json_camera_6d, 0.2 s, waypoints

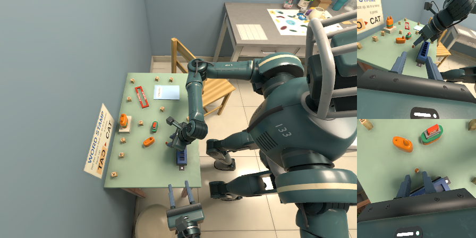R -35 102 743, -48 31 82, 30 -82 48, 30. L 1 241 573, -21 -67 71, 98 -18 12, 49. Base. Camera 744, 3 -50 -86
{"right": {"position": [-0.035, 0.102, 0.743], "rotation": [-0.822, -0.482, -0.303, 0.303, -0.821, 0.484], "gripper": 0.030}, "left": {"position": [0.001, 0.241, 0.573], "rotation": [-0.042, -0.718, -0.694, 0.977, -0.176, 0.123], "gripper": 0.049}, "base": [0.000, 0.000, 0.000]}

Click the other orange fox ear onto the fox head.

{"right": {"position": [-0.049, 0.107, 0.763], "rotation": [-0.826, -0.472, -0.308, 0.291, -0.825, 0.485], "gripper": 0.030}, "left": {"position": [0.001, 0.241, 0.573], "rotation": [-0.042, -0.719, -0.694, 0.977, -0.176, 0.123], "gripper": 0.049}, "base": [0.000, 0.000, 0.000]}
